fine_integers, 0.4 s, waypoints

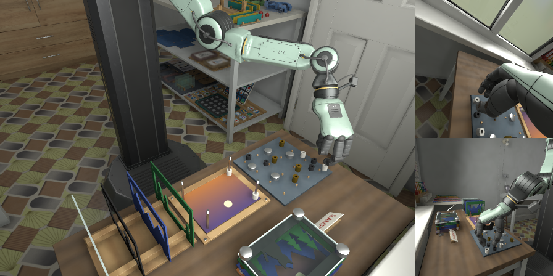R 765 241 782, 0 0 -100, 88 -48 0, 21, tips 20 36 149, 31 76 150, 8 76 150, -13 48 79. Base. Camera 1060 -389 1304, -65 45 -61, 57 82 1
76467,24112,78228,27007,15991,-73,2061,1951,3629,14887,3108,7605,15010,821,7595,14993,-1348,4825,7935,0,0,0

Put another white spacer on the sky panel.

76894,24046,75325,27025,16048,-37,2089,1962,3585,14887,3107,7609,15009,822,7636,14984,-1350,4824,7945,1,0,-5
